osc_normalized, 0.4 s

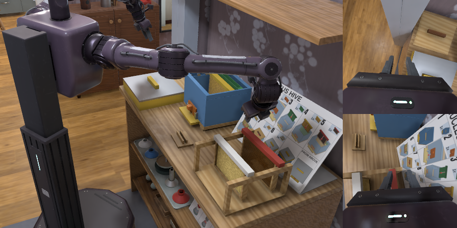R 290 -717 223, 49 31 -81, 79 -56 25, 40. L 687 91 236, 38 -14 -92, -34 -94 0, 34. Base. Camera -763 -1086 900, 69 49 -53, 58 -82 1

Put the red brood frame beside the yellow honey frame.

[-0.180, -0.217, -0.037, -0.221, 0.322, 0.001, 0.28, 0.000, 0.000, 0.000, 0.000, 0.000, 0.000, 0.39, 0.000, 0.000, 0.000]
